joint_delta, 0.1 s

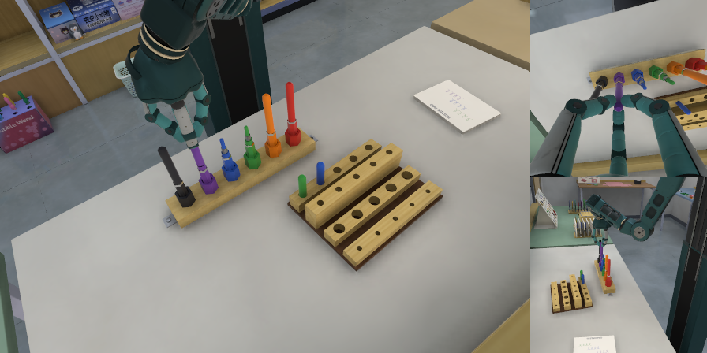R joints 41 16 101 -44 -112 -105, 315 -300 170, 0 -1 -100, 71 71 -1, 10, tips 0 -13 152, 11 7 152, -12 7 152. Torso joints 817. Camera 746 -411 546, -56 31 -77, 59 80 -11

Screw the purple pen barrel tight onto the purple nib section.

R501498502506509485502t500499500i500500500m500500500
